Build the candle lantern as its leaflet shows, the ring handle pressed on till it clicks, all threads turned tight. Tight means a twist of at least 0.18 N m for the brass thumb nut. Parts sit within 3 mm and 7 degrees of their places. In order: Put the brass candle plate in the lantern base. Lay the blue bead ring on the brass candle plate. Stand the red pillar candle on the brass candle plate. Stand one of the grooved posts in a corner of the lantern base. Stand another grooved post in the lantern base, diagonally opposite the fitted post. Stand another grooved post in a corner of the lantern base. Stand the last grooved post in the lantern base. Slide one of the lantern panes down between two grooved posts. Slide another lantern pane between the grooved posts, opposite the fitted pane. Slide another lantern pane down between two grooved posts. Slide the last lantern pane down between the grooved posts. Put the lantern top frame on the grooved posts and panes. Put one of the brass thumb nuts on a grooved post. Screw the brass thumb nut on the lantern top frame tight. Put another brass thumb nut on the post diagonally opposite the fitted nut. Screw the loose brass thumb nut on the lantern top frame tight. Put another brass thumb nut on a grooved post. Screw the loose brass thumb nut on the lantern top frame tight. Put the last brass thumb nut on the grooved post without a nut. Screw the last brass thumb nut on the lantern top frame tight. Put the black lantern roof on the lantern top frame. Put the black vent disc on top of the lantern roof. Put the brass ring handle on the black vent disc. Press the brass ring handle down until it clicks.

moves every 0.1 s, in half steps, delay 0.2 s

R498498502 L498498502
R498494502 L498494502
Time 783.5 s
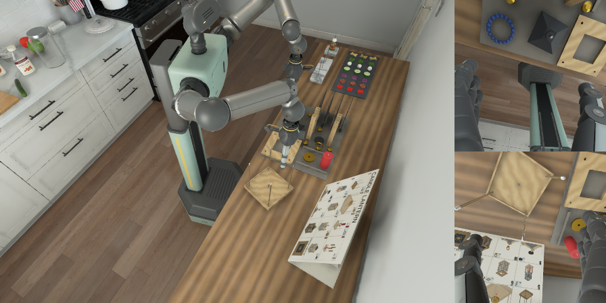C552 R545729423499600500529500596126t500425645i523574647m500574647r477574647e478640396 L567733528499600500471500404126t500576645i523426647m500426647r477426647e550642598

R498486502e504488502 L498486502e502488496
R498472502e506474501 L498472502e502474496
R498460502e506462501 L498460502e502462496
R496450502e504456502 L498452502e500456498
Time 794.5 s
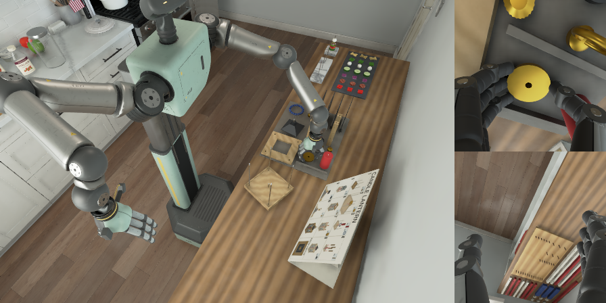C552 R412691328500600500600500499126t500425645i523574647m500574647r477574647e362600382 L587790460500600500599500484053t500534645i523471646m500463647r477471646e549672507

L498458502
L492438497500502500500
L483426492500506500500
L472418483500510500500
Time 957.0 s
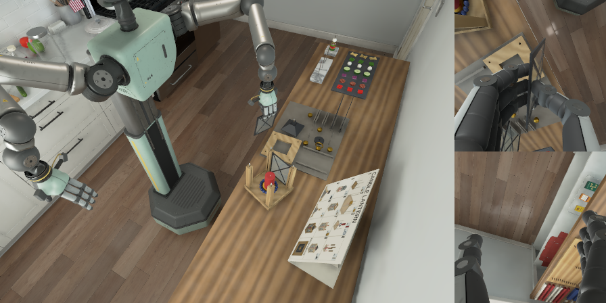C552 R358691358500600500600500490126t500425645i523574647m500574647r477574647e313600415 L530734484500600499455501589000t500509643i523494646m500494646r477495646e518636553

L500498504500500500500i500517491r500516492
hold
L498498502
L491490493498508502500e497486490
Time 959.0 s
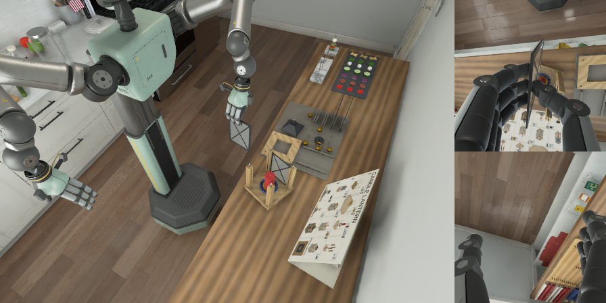C552 R358691358500600500600500490126t500425645i523574647m500574647r477574647e313600416 L496703447484598486565521573000t500509644i523494646m500494646r477495646e509616532

hold
hold
L500498504
L499498506
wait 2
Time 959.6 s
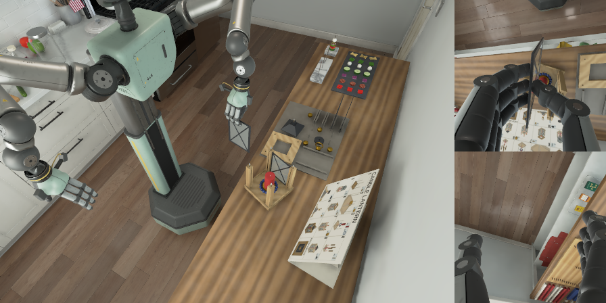C552 R358691358500600500600500490126t500425645i523574647m500574647r477574647e313600416 L496703447485598485565521573000t500509644i523495646m500494646r477495646e509616532

hold
B502501499
B510505494
B522511488
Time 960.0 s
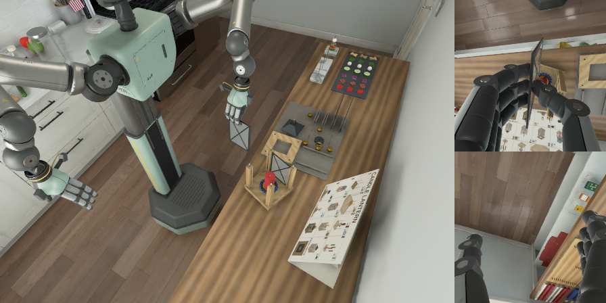C552 R358691358500600500600500490126t500425645i523574647m500574647r477574647e313600415 L496703448485598485565521573000t500509644i523495646m500494646r477495646e509616533

B533517483
Lm500509496 B543521479
B549523476
B553525473
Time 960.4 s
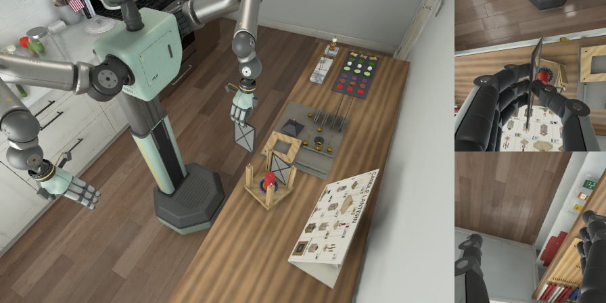C552 R364691359500600500599500486126t500425645i523574647m500574647r477574647e323600418 L506702442484598486568521570000t500509644i523495646m500494646r477495646e524616526

B552525473
B549524475
B543521477
B535517481
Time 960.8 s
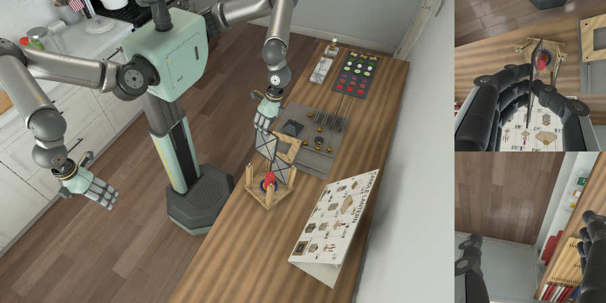C552 R378691359499600500598501479126t500425645i523574647m500574647r477574647e337600421 L525703432483598487573522565000t500509644i523495646m500494646r477495646e544616516

B526513486
B515507492
hold
hold
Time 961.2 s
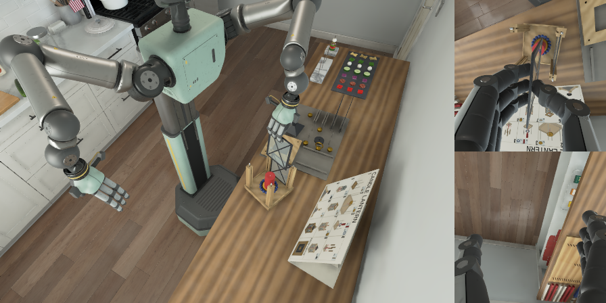C552 R385691359500600500596500474126t500425645i523574647m500574647r477574647e349600423 L536703424482598488576521561000t500509644i523495646m500494646r477495646e562616506

hold
hold
hold
hold
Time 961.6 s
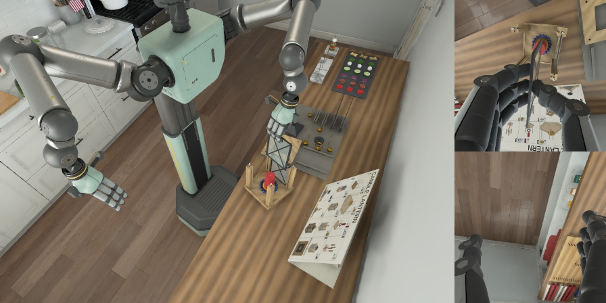C552 R383691359500600500596500473126t500425645i523574647m500574647r477574647e350600424 L535702424483598488577521561000t500509644i523495646m500494646r477495646e563616505

hold
hold
hold
L488482501
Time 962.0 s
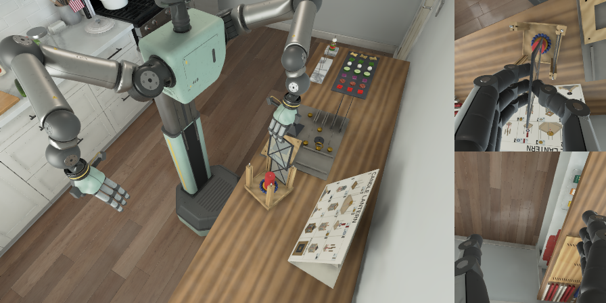C552 R385691358500600500596500473126t500425645i523574647m500574647r477574647e350600423 L536703423482598488576521561000t500509644i523495646m500494646r477495646e563616505

L481470492
L458478477
L435496465
L424508458500502500500
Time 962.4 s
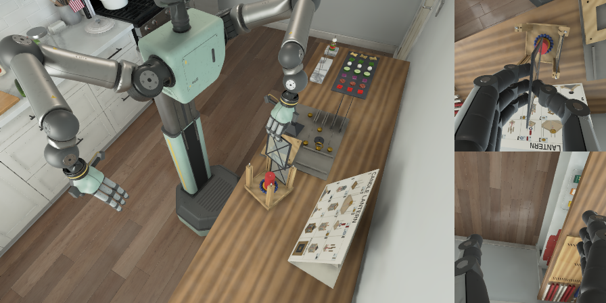C552 R385691359500600500596500473126t500425645i523574647m500574647r477574647e350600423 L533699422482598488576521561000t500509644i523495646m500494646r477495646e562614504

L430512458t500481491i500517490m500508497
R500498504 L443512470
L465508484e477500469
L484502496e486496484
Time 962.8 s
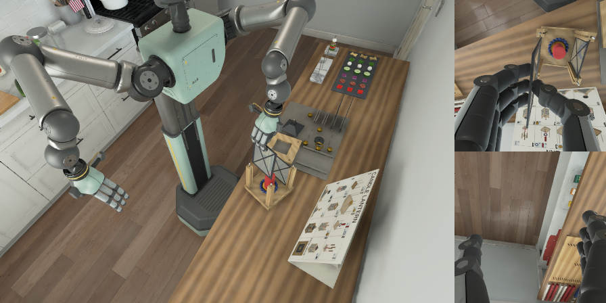C552 R385691358500600500596500473126t500425645i523574647m500574647r477574647e350600423 L518701412482598489577521560000t500510644i523495646m500494646r477495646e555616492

L496498504e493498493
Le496502496
hold
L500498502500502498500
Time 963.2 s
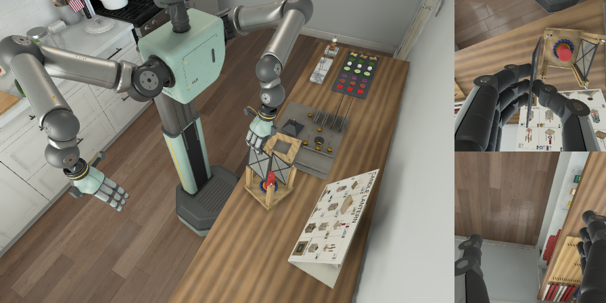C552 R385691359500600500596500473126t500425645i523574647m500574647r477574647e350600423 L515702411482598488577521560000t500510644i523495646m500494646r477495646e553616489

L500500502502500496500
L502502504503498494500
L504502504503498492500
L506502505503498492500
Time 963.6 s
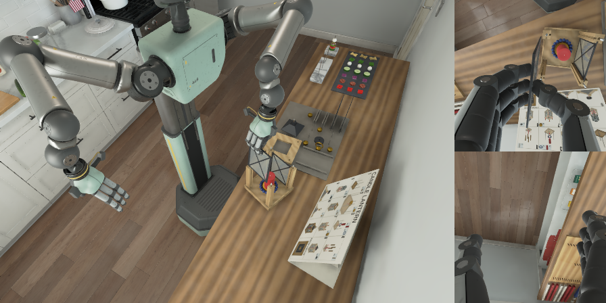C552 R385691358500600500596500473126t500425645i523574647m500574647r477574647e350600423 L515702410484598489577519561000t500510644i523495646m500494646r477495646e552615488

L506508505503498494500
L504516504
L502522504500500498500
L500522504
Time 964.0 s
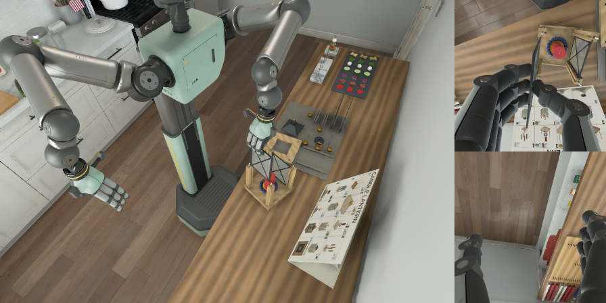C552 R385691358500600500596500473126t500425645i523574647m500574647r477574647e350600423 L516704411489599491577514562000t500510644i523495646m500495646r477495646e550614486

L498512504
L500502504
L500498504
hold
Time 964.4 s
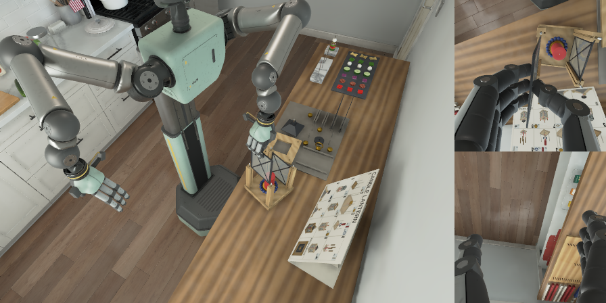C552 R385691358500600500596500473126t500425645i523574647m500574647r477574647e350600423 L516708411489599491577514562000t500510644i523495646m500495646r477495646e550617485

hold
L500500504
L500502504
L500504504
L500506504i500516491m500508496r500518490
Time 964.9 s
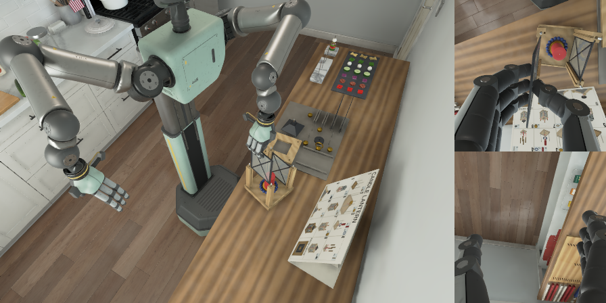C552 R385691358500600500596500473126t500425645i523574647m500574647r477574647e350600423 L516708411489599491577514562000t500510644i523495646m500495646r477495646e550617485

L499508506
L499510506
L500510504
L500510502
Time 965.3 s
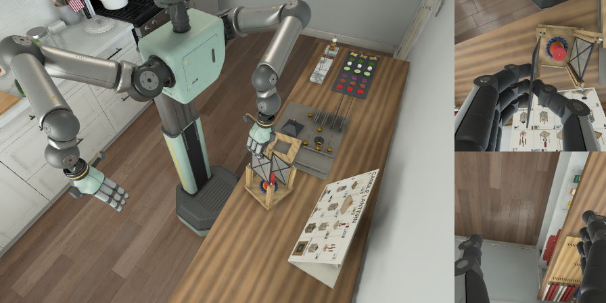C552 R385691358500600500596500473126t500425645i523574647m500574647r477574647e350600423 L516710411489599491577514562000t500510644i523495646m500495646r477495646e551618485

hold
L500500504
L500498504
hold
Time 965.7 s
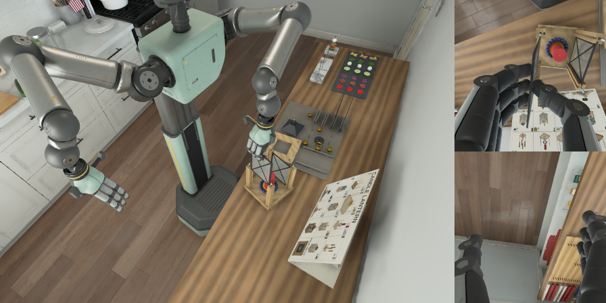C552 R385691358500600500596500473126t500425645i523574647m500574647r477574647e350600423 L516712411489599491577514562000t500510644i523495646m500495646r477495646e551619484

L500500504
L500512504
L500530504
L500548504
L500562502
L502572502
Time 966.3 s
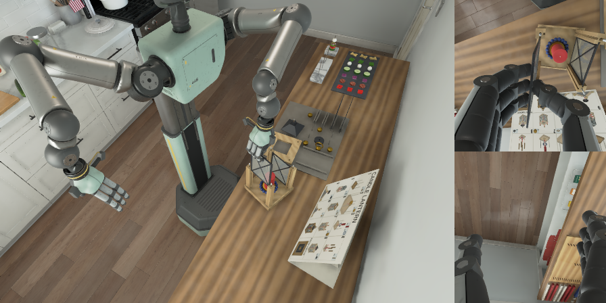C552 R385691358500600500596500473126t500425645i523574647m500574647r477574647e350600423 L516715411489599491577514562000t500510644i523495646m500495646r477495646e551621483

L500578504e498542482
L500578504
L500576504
L500570504
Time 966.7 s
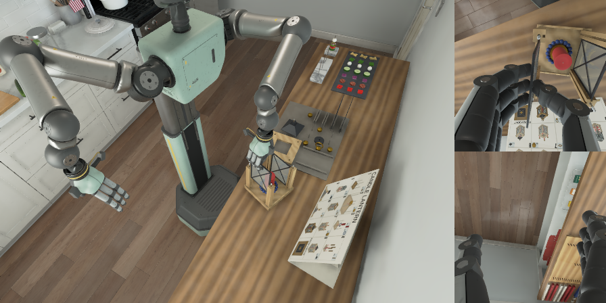C552 R385691358500600500596500473126t500425645i523574647m500574647r477574647e350600423 L516733411489599492577514562000t500510644i523495646m500495646r477495646e552633479

L500564504
L500546504
L500530504
L500520502
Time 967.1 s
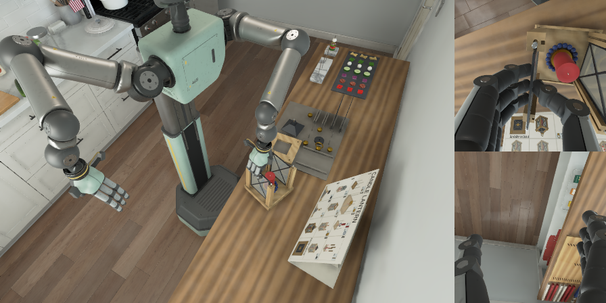C552 R385691358500600500596500473126t500425645i523574647m500574647r477574647e350600423 L516747411489599492577514562000t500510644i523495646m500495646r477495646e552640478

L500514504
L500506504
hold
hold
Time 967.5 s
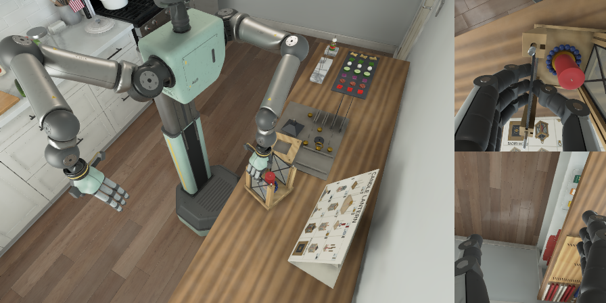C552 R385691358500600500596500473126t500425645i523574647m500574647r477574647e350600423 L516752411489599491577514562000t500510644i523495646m500495646r477495646e552644477

Lt500485494i500512494m500506498r500514493
Lt500495498i500504498m500502499r500505498
Lt500501500i500499500m500499500r500499500
hold
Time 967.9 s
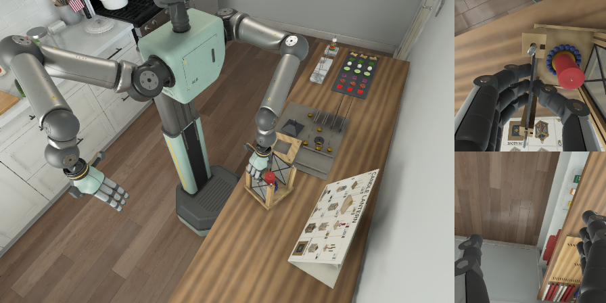C552 R385691358500600500596500473126t500425645i523574647m500574647r477574647e350600423 L516752411489599491577514562000t500510644i523495646m500494646r477495646e551644477

Lt500501500m500499500
Lt500501500i500499500r500499500
Lt500503500i500497500m500497500r500497500
Lt500506500i500492500m500494500r500492500
Lt500507500m500493500
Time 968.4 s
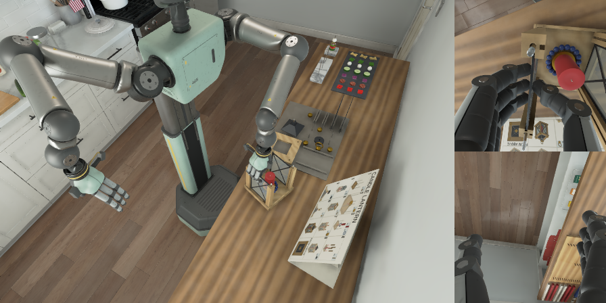C552 R385691358500600500596500473126t500425645i523574647m500574647r477574647e350600423 L516752411489599491577514562002t500512644i523493646m500493646r477493647e551644477

Lt500504500
L500494504t500501500
L500480504
L500462504t500501500i500498500m500497500r500497500e498470502
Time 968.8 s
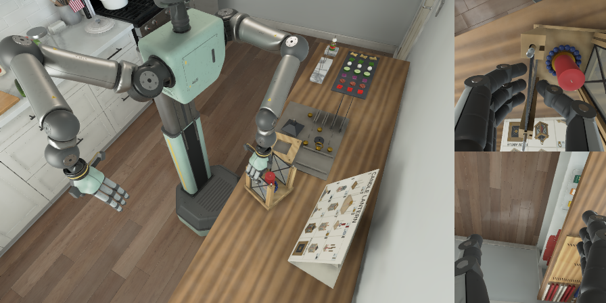C552 R385691358500600500596500473126t500425645i523574647m500574647r477574647e350600423 L516752411489599491577514562014t500518645i523486646m500486646r477486646e552644477

L502442504
L509428511500502500500r500498500
L527428529500508498500
L547440547500514498500
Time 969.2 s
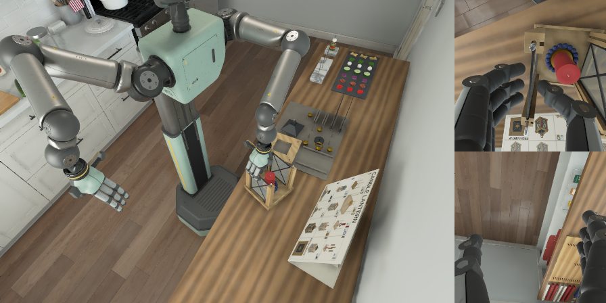C552 R385691358500600500596500473126t500425645i523574647m500574647r477574647e350600423 L516743411489599491578514562017t500518645i523484646m500484646r477483647e553636479

L564464563500518498500
L573484570500522496500e538472562
L579498575500522496500e535476564
L578504577500522496500
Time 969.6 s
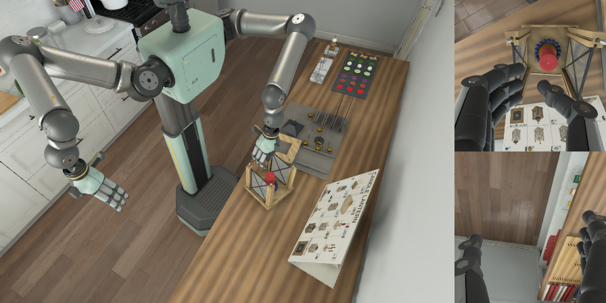C552 R385691358500600500596500473126t500425645i523574647m500574647r477574647e350600423 L527733422490599492584512553018t500518645i523484646m500483646r477483647e561628492

L578506577500524496500
L578506577500524496500
L579504575500522496500e523490567
L578506577500522496500e519488566
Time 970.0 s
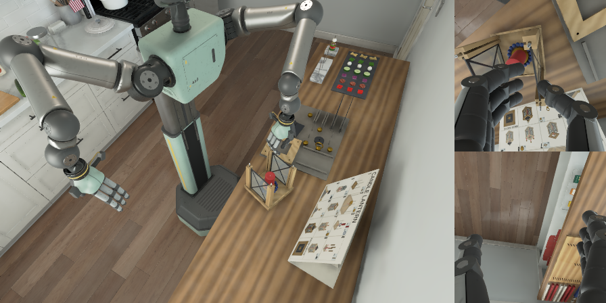C552 R385691358500600500596500473126t500425645i523574647m500574647r477574647e350600423 L542734436492599493591510539018t500518645i523484646m500483646r477483647e567626504

L579506575500522496500e521504569
L579506575500522496500e524520575
L580506577500522496500e522530575
L578506577500524496500e517526572
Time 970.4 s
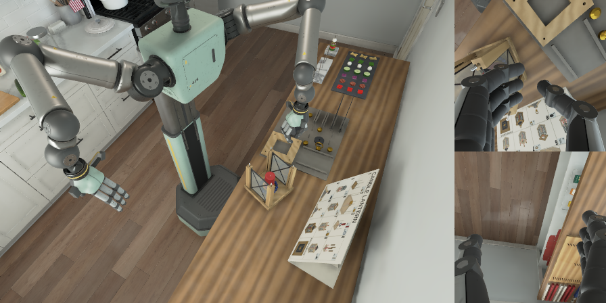C552 R385691358500600500596500473126t500425645i523574647m500574647r477574647e350600423 L559735451493600494597508523018t500518645i523484646m500483646r477483647e572625520

L578508577502524496500e513528570
L578506577502522496500
L578506577500522496500e504520561
L579504575500524496500e502522559
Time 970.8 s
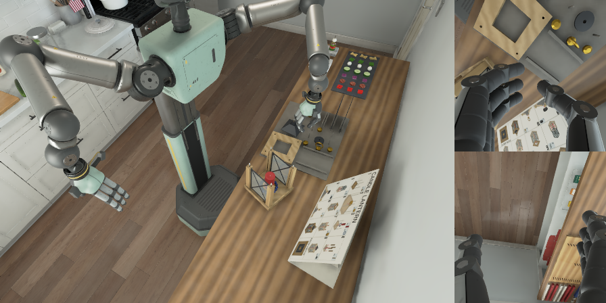C552 R385691359500600500596500473126t500425645i523574647m500574647r477574647e350600423 L576737467495600496600506506018t500518645i523484646m500483646r477483647e576631536

L578506577502524496500e499514546
L579506575500524496500e498514542
L579506575500524496500e498520542
L578506577502524496500
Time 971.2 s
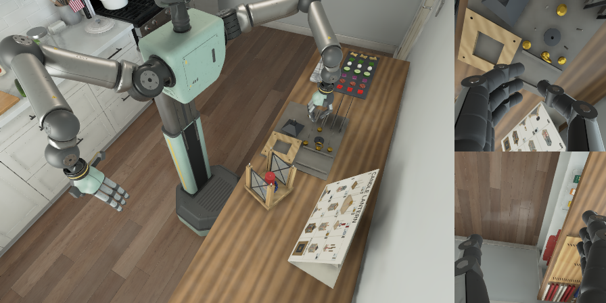C552 R385691359500600500596500473126t500425645i523574647m500574647r477574647e350600423 L593738483496600497599504489018t500518645i523484646m500483646r477483647e576634549

L579504575502522496500
L577506574500522496500e498514522
L577506574500524496500e501520512
L575506572502522496500
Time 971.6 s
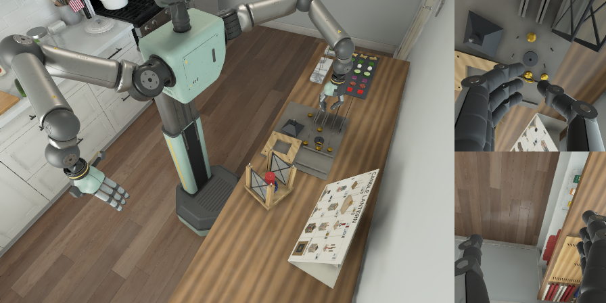C552 R385691359500600500596500473126t500425645i523574647m500574647r477574647e350600423 L613740501498600498595501470018t500518645i523484646m500483646r477483647e575638558

L569504566502520496500
L556504556502518498500e503514494
L540500538500514498500e502516496
L526500525500508498500e503510492
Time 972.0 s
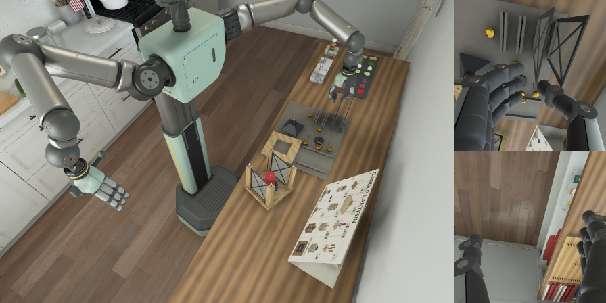C552 R385691359500600500596500473126t500425645i523574647m500574647r477574647e350600423 L627741514499600499590500457018t500518645i523484646m500483646r477483647e575640559

L513498513
hold
hold
hold
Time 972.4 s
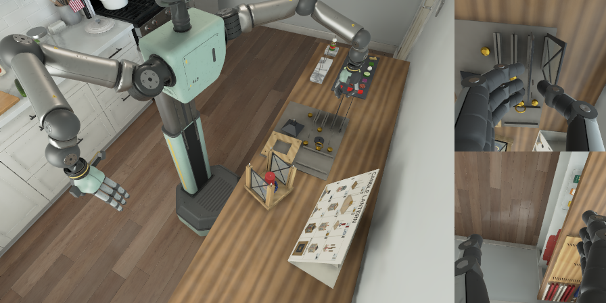C552 R385690359500600500596500473126t500425645i523574647m500574647r477574647e350600423 L634742520500600500587500451018t500518645i523484646m500483646r477483647e576642558

L498500502
hold
L496500502
hold
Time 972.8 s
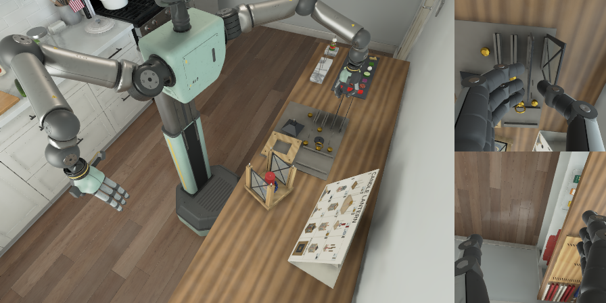C552 R385691359500600500596500473126t500425645i523574647m500574647r477574647e350600423 L634742520500600500587500451018t500518645i523484646m500483646r477483647e576643558

hold
hold
L500514504
L501530506500502500500
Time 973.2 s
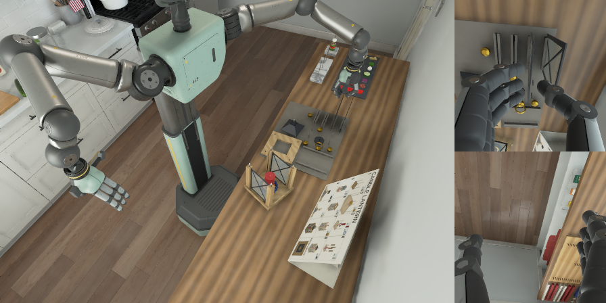C552 R385691359500600500596500473126t500425645i523574647m500574647r477574647e350600423 L634742520500600500587500451018t500518645i523484646m500483646r477483647e576643558

L501542506
L500544504e501532488
L498540504500500500500e503532488
L498526502
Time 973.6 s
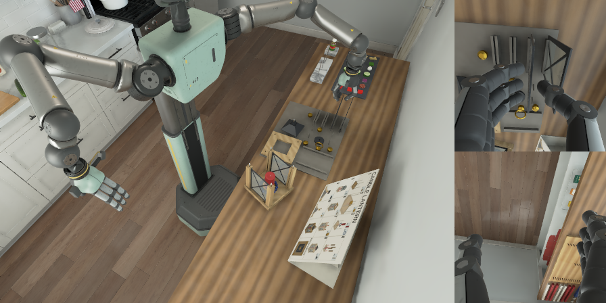C552 R385691359500600500596500473126t500425645i523574647m500574647r477574647e350601423 L634750521500600500587500450018t500518645i523484646m500483646r477483647e576647557

L498512502
hold
hold
Lt500499500m500501500r500502500
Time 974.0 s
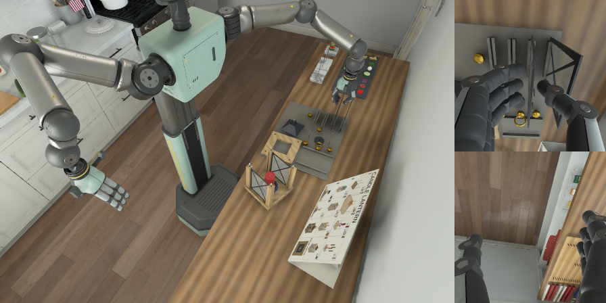C552 R385691359500600500596500473126t500425645i523574647m500574647r477574647e350600422 L634754521500600500587500450018t500518645i523484646m500483646r477483647e577650556

Lt500496500i500504500m500504500r500505500
hold
Lt500496500m500504500r500505500
Lt500496500i500504500m500504500r500505500
Lt500496500i500504500m500504500r500505500
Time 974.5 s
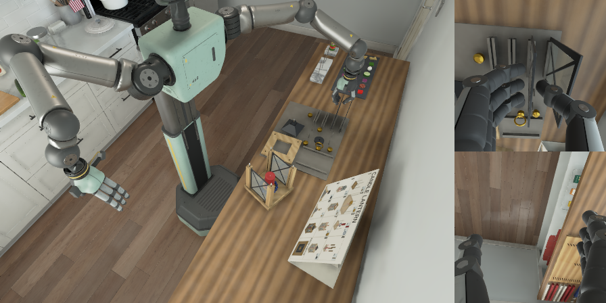C552 R385691359500600500596500473126t500425645i523574647m500574647r477574647e350600422 L634754521500600500587500450012t500516645i523486646m500486646r477487647e577650556

Lt500496500m500504500r500505500
Lt500496500i500504500m500504500r500505500
Lt500496501i500504501m500504501r500504500
Lt500501500m500504500r500501499
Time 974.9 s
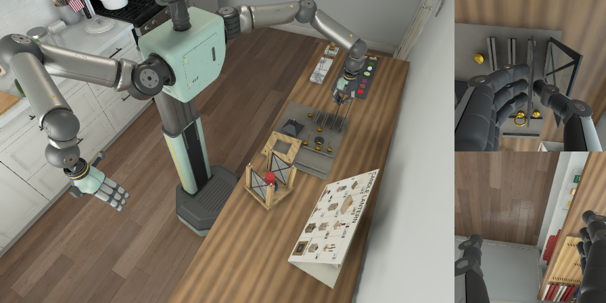C552 R385691359500600500596500473126t500425645i523574647m500574647r477574647e350600422 L634754521500600500587500450004t500512645i523490646m500490646r477492647e577650556

Lt500499500i500502500m500502500r500502499
Lt500490495i500504497m500504497r500506497
Lt500480490i500508496m500508496r500511496
Lt500474485i500511494m500511494r500514494
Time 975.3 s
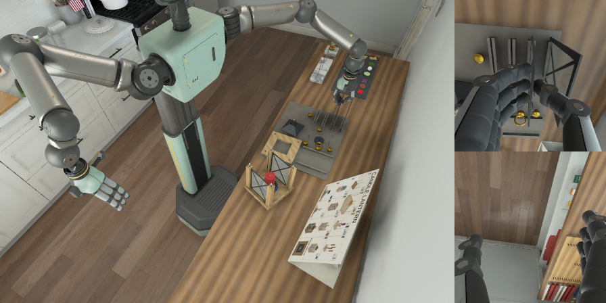C552 R385691359500600500596500473126t500425645i523574647m500574647r477574647e350600422 L634754521500600500587500450001t500512645i523493647m500493647r477493647e577650556

L500498500
Li500512494m500512494r500515493
Lm500512495
L498498502
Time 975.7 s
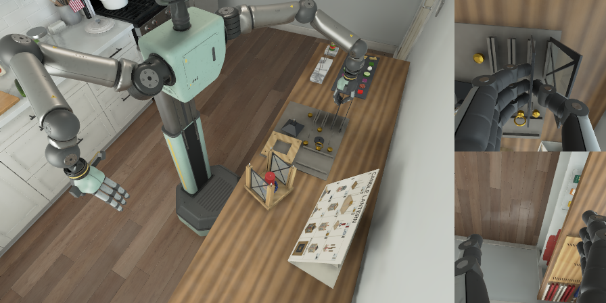C552 R385691359500600500596500473126t500425645i523574647m500574647r477574647e350600422 L634754521500600500587500450000t500509644i523493646m500494646r477494647e577650556

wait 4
L500496500
hold
hold
L498498502
hold
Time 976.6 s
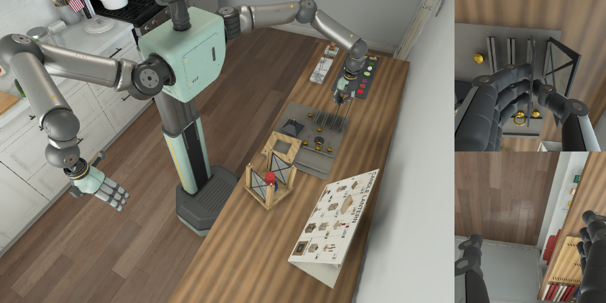C552 R385691359500600500596500473126t500425645i523574647m500574647r477574647e350600422 L634754521500600500587500450000t500509644i523493646m500494646r477494647e577650556

L498488502
L498470502
L496452500
L494440497500500500500
L487432489
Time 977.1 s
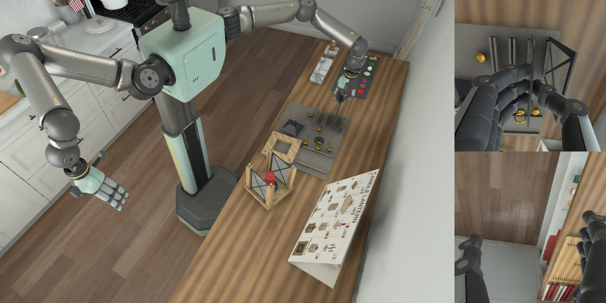C552 R385691359500600500596500473126t500425645i523574647m500574647r477574647e350600422 L634750521500600500587500450000t500509644i523493646m500494646r477494647e576648557

L476432477500502500500
L466436462502504502500
L455442447502506502500
L445450432500506500500e500462482
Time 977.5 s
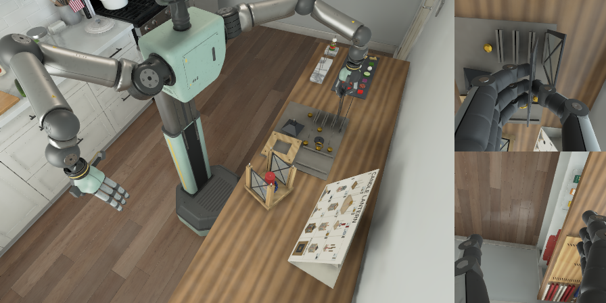C552 R385690359500600500596500473126t500425645i523574647m500574647r477574647e350600422 L631736518500600500586500450000t500508644i523493646m500494646r477494647e576642560

L437458427500508500500e501460474
L432462420502508502500e500460464
L430466418502508502500e501464456
L430464416500508502500e501470452
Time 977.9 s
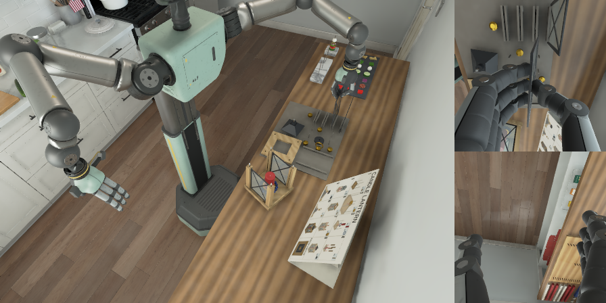C552 R385691359500600500596500473126t500425645i523574647m500574647r477574647e350599422 L619726503500600501583501445000t500508644i523493646m500494646r477494647e575635557

L432466420500508502500e498464447
L430466418502508502500e494462441
L430464418502508502500e493464437
L432466420500508502500e489462434
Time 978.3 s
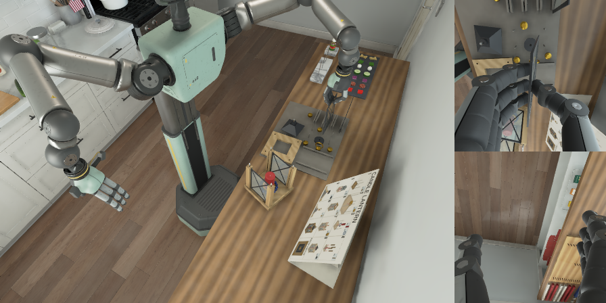C552 R385691359500600500596500473126t500425645i523574647m500574647r477574647e350600422 L605719484499600502580502440000t500508644i523493646m500494646r477494647e575627548

L432464418500510502500e485462430
L430464418500508502500e483470428
L430466420500508502500e476464425
L432466420500508502500e470464422
